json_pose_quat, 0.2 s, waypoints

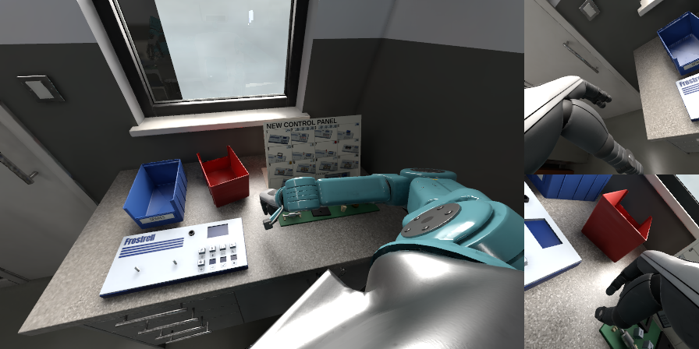R 365 -273 86, 0 1 -100, 99 -15 0, 13, tips 15 27 124, 15 66 126, 6 44 74. L 419 320 352, 0 0 -100, -100 0 0, 96, tips 15 12 123, 21 -106 124, 4 -106 125. Base. Head -37 41. Camera 104 -51 566, 60 -45 -66, -60 -80 0
{"right": {"position": [0.365, -0.273, 0.086], "rotation": [0.004, -0.759, -0.651, -0.003], "gripper": 0.013, "thumb": [0.015, 0.027, 0.124], "index": [0.015, 0.066, 0.126], "middle": [0.006, 0.044, 0.074]}, "left": {"position": [0.419, 0.320, 0.352], "rotation": [0.000, 0.707, -0.707, 0.000], "gripper": 0.096, "thumb": [0.015, 0.012, 0.123], "index": [0.021, -0.106, 0.124], "middle": [0.004, -0.106, 0.125]}, "base": [0.000, 0.000, 0.000], "head": [-0.643, 0.719]}

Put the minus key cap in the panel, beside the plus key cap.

{"right": {"position": [0.366, -0.306, 0.085], "rotation": [0.002, -0.872, -0.490, 0.000]}}
